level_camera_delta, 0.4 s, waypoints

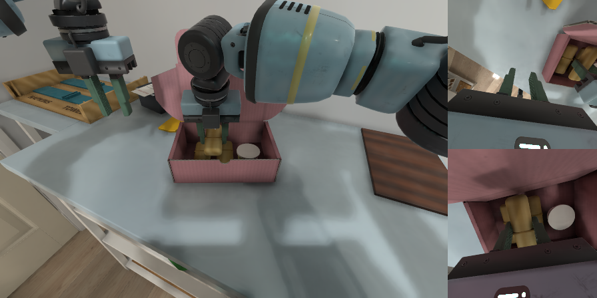R -25 264 360, -1 98 22, 100 0 1, 40. L -212 171 331, 0 100 0, 100 0 1, 30. Base. Head 0 40. Camera 333, 0 64 77, 100 0 0

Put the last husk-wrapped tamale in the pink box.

R500526499500501500515 L500500500 B500500500
